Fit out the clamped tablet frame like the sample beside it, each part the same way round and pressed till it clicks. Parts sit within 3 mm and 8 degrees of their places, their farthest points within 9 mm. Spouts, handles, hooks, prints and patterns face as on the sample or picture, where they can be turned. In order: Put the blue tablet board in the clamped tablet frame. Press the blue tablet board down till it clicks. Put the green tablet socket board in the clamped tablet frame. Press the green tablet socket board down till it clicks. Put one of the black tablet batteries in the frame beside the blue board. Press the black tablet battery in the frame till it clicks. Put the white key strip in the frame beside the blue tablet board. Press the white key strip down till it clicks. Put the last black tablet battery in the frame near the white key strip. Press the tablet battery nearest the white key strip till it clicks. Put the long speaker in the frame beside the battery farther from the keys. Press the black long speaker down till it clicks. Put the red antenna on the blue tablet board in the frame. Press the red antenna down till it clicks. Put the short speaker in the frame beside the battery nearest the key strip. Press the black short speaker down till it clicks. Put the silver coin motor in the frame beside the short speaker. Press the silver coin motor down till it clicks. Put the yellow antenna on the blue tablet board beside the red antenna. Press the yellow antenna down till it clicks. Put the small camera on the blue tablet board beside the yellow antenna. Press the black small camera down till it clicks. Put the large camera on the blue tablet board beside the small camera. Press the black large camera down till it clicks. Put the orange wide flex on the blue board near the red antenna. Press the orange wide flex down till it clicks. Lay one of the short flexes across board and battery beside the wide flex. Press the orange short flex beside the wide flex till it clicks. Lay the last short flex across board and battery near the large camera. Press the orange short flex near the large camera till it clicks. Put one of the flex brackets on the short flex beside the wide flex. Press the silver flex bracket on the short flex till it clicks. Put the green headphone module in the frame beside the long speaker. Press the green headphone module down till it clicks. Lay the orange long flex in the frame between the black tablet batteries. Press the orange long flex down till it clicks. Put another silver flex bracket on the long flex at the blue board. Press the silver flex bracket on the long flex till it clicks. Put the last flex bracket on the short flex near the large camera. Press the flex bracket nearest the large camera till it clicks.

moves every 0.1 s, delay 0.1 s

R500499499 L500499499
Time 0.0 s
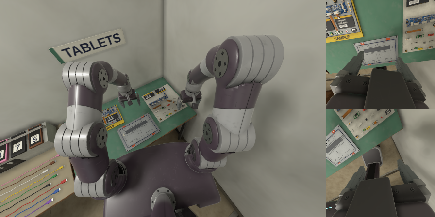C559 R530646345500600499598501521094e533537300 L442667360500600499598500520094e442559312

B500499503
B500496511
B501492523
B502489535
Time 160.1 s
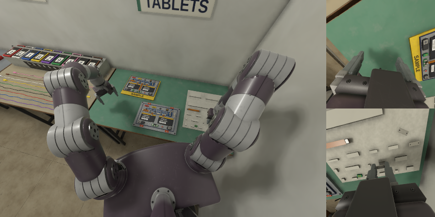C559 R571672331500600500597500476025e557550310 L404663370500600500575500566094e422567315

R459492508
R450496510
R441498512
R436499514
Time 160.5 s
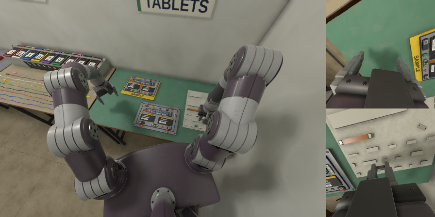C559 R555669335501600500597499476025e546547311 L404663370500600500575500566094e422567315

R434500514
R433500513
R433500513
R433500513
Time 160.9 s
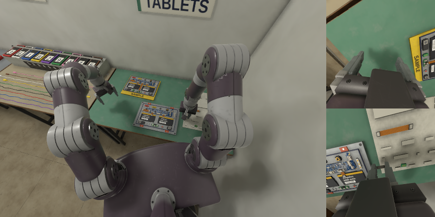C559 R528669341502600500597498476025e530548314 L404663370500600500575500566094e423567315

R434500513
R435500513
R438500513
R444501511
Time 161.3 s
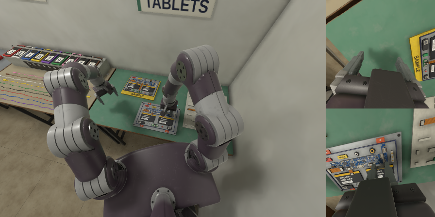C559 R501669347502600500597498476025e515552316 L404663370500600500575500566094e423567315

R454502509
R464504507
R476505505
R486506503500500501500
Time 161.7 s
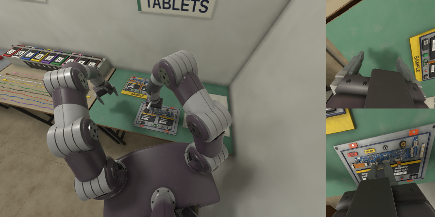C559 R481670351501600499597499476025e504557318 L404663370500600500575500566094e423567314

R494506501
R499505500
R501503499
hold
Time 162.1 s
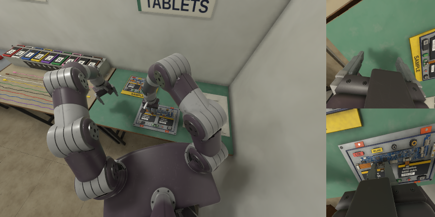C559 R477672352500600499597499476025e501560319 L404663370500600500575500566094e423567314

hold
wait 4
R502499500
hold
R501500499
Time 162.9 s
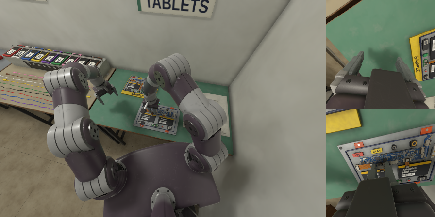C559 R478673352500600499597500476025e502560319 L404663370500600500575500566094e423567314

hold
hold
R500501499
R500503499
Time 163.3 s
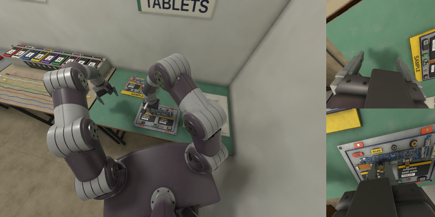C559 R478673352500600499597500476025e501560319 L404663370500600500575500566094e423567314

R500503499
R500502499500500500510
R501501499500500500505
hold
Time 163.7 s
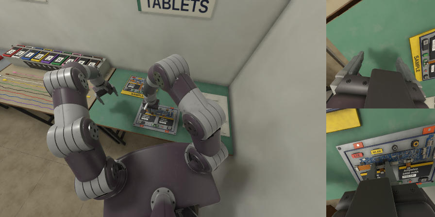C559 R477674352500600499597499476035e501561320 L404663370500600500575500566094e423567314

hold
hold
R500497500
R500495500
R500495500
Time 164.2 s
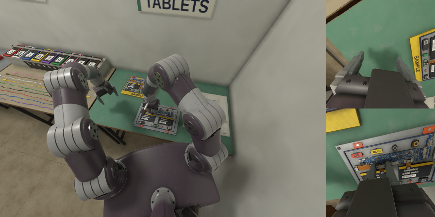C559 R477674352500600499597499476030e501561320 L404663370500600500575500566094e423567314

hold
hold
R501499499500500500470
hold
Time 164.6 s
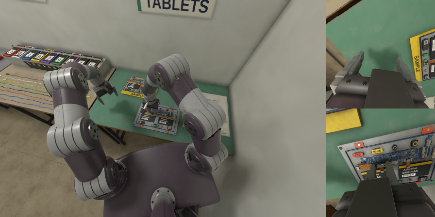C559 R477673352500600499597499476030e501560320 L404663370500600500575500566094e423567314

hold
hold
hold
R501503499
R502507498
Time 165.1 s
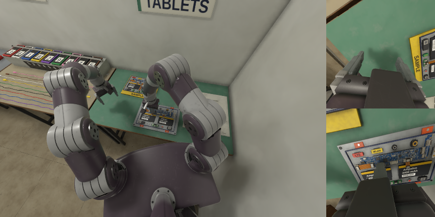C559 R477673352500600499597499476000e501560319 L404663370500600500575500566094e423567314

R502510498
R503513497
R503513497499500500500
hold
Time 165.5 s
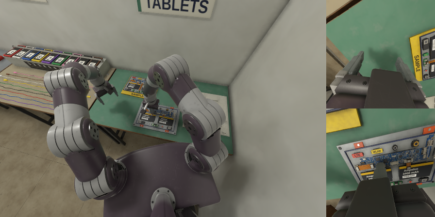C558 R477674353500600500597500476000e501561321 L404663370500600500575500566094e422567316

hold
hold
R503508498
R502503498
R502498499
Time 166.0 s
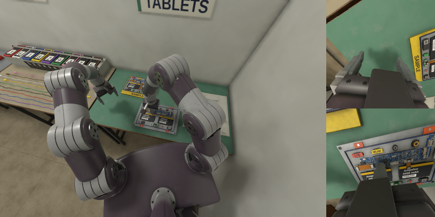C558 R477674353500600500597500476000e501561321 L404663370500600500575500566094e423567315

R502493499500499500528
R506489497500497500500
R513489494500493499500
R525491491499487498500
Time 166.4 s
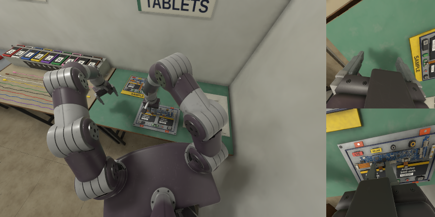C559 R479671352500600499598500479028e502559319 L404663370500600500575500566094e423567314

R536493488499480497500
R548495483498474496500
R557497480497469496500
R561499478496466495500
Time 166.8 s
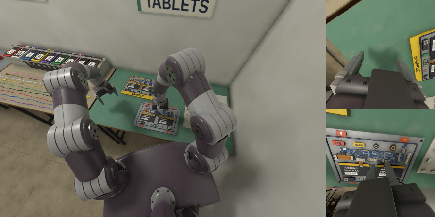C559 R495669346504600498599496511028e509554316 L404663370500600500575500566094e423567314

R563499477496464495500
R564499477495464495500
R564499477494464495500
R563500477493465495500
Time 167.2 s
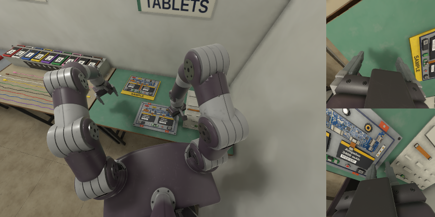C559 R521669337511599496581493558028e521549313 L404663370500600500575500566094e423567315

R560500478493466496500
R552501481494471496500
R543503484495477497500
R530505489496484497500
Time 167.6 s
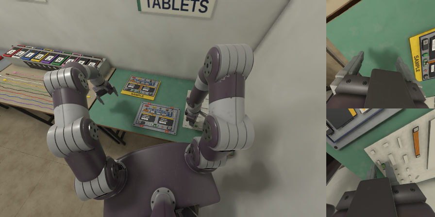C559 R545670328517598493547498588028e533547312 L404663370500600500575500566094e422567315

R518506493498490498500
R508506497499495498500
R503505498
hold
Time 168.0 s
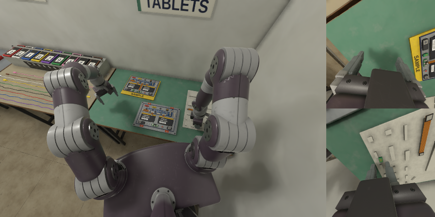C559 R551672326520598492535500594028e538549313 L404663370500600500575500566094e422567315

hold
hold
R500502501502500506500
R499505501504500511500
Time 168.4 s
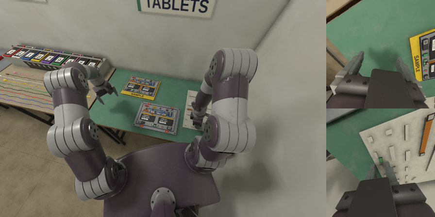C559 R552673326520598493535500594028e538550313 L404663370500600500575500566094e422567315

R499506502505500513500
R499505502505500513500
R500505501503500508500
R500506500
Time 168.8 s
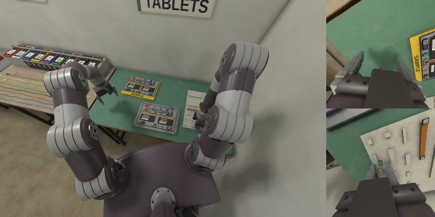C559 R551676327502600499535500594028e546550318 L404663370500600500575500566094e422567315

R499506499
R499505498
hold
hold
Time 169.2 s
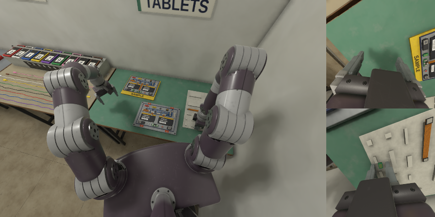C559 R551678327501600499534500594028e548552319 L404663370500600500575500566094e423567315

hold
R500500499501500500480
hold
hold
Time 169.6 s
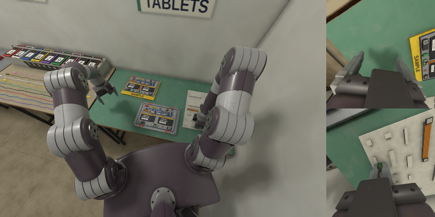C559 R551678327501600500534500594011e547553318 L404663370500600500575500566094e422567315

hold
hold
R500499499500500500496
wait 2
R500492500
R500484500500501500500
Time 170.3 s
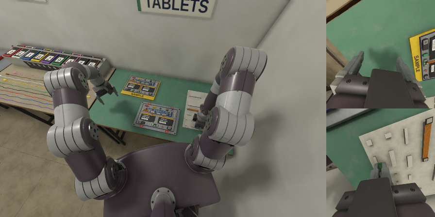C559 R551678327501600500534499594011e547552318 L404663370500600500575500566094e422567315

R498484500500502500500
R496488501500503500500
R492490502500505500500
R483490503500509500500e484493496
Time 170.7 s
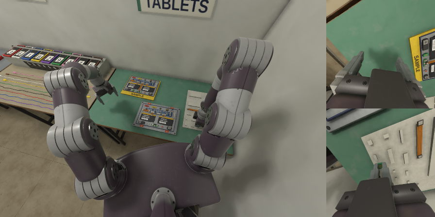C559 R550672328501600500537499593011e546547318 L404663370500600500575500566094e422567315

R471491504500515500500e475494490
R455493502500522501500
R445497498500527501500
R441501496500530501500
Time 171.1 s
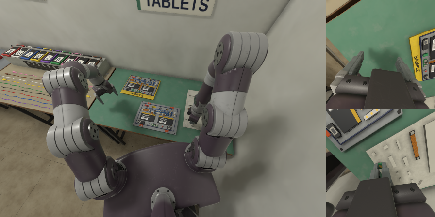C559 R538667330502600500555499583011e537542315 L404662370500600500575500566094e422566314

R440501495500531501500
R439502496500532502500
R439502497500532502500
R438501499500532502500
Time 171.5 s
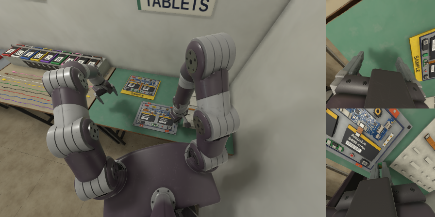C559 R514667329502600500586498551011e519543313 L404662370500600500575500566094e423566314

R439500500500532502500
R442500501500531502500
R445501501500529502500
R454503500500524501500
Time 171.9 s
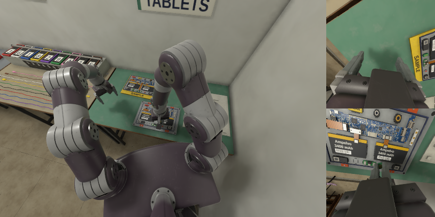C559 R489667329502600500600498508011e505546310 L404662370500600500575500566094e423566314

R464505500500520501500
R475506501500514501500
R485507501500509501500
R494507500
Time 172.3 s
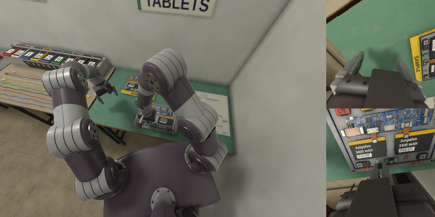C559 R473669330501600499598498480011e496551309 L404662370500600500575500566094e423566314

R499505500
R501503500
hold
hold
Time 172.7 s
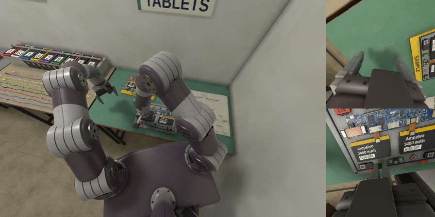C559 R471672330501600499597499476011e494553310 L404662370500600500575500566094e423566314

R501499499
hold
R501502499500501501500
R502506499
R502506500
R501504500500500500510
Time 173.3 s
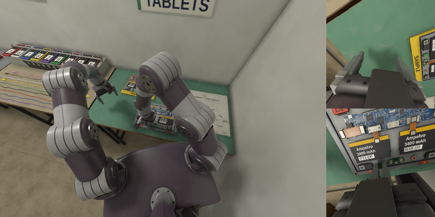C559 R471673330500600499597500475011e493554311 L404662370500600500575500566094e423566314

R501501499500500500505
R501500499
hold
R501499499
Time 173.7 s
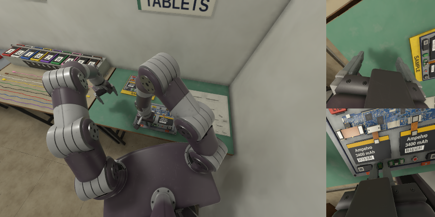C559 R471674330500600499597500475016e493554311 L404662370500600500575500566094e423566314

R501496499
R501493500
R501494502
R501497503
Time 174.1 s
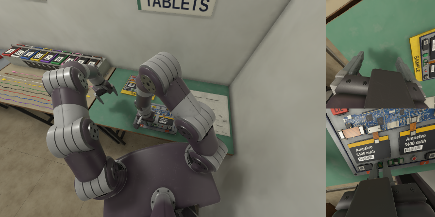C559 R471673330500600499597500475016e493553311 L404662370500600500575500566094e423566314

R501499502501500500500
hold
hold
R500499499500500500484
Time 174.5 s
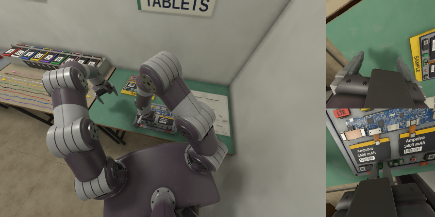C559 R471672331500600500597500475016e494553311 L404662370500600500575500566094e423566314

hold
R501499500
hold
R501500499
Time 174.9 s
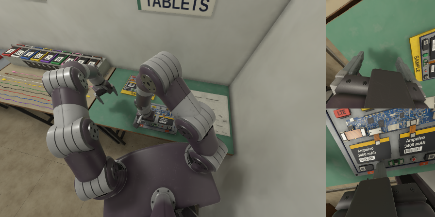C559 R471672331500600499597500475000e494553311 L404662370500600500575500566094e423566314

R501503499
R502507498
R503509498
R503511498
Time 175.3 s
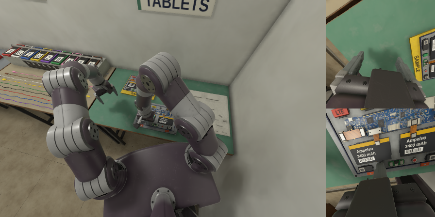C559 R471674331500600500597500475000e493554311 L404662370500600500575500566094e423566314

R503511497
hold
hold
hold
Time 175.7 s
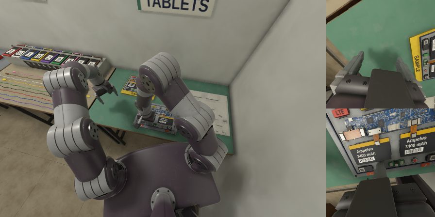C558 R471674332500600500597501475000e493554312 L404662370500600500575500566094e423566315

R502507498
R502502498
R501497499
R502492499499500500528
R505487501500503500500
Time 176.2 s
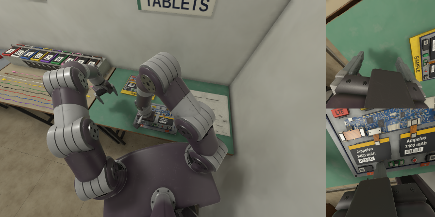C559 R472673331500600499597500475000e493554311 L404662370500600500575500566094e423566314

R511487502500506500500
R520489506500511500500
R530492510500517500500
R542494514500523500500
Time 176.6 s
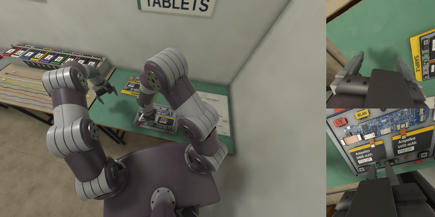C559 R476669333500600499594500467028e498550311 L404662370500600500575500566094e423566314

R551497516500528500500
R556499517500531499500
R559499518500533499500
R560499519501534499500
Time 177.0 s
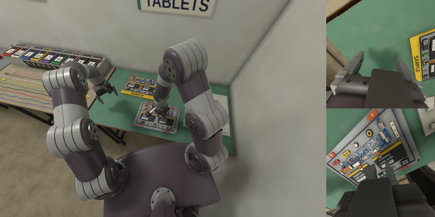C559 R495667339499600499575500434028e510547315 L404662370500600500575500566094e423566314

R561499520501534499500
R560500519500534499500
R560500519500534499500
R558500519500533498500
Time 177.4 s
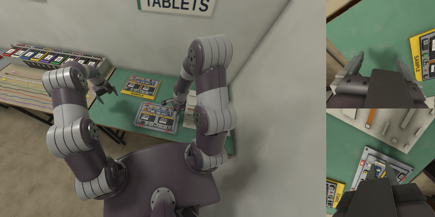C559 R520667347498600499534500406028e526547320 L404662370500600500575500566094e423566314

R555500518500531498500
R547502514500526498500
R537503511501520499500
R525504508501514499500
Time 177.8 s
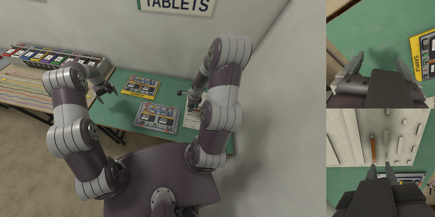C559 R542668354499600499491499400028e539549324 L404662370500600500575500566094e422566314

R516505505500509499500
R507506502
R502505500501501499500
R500503499
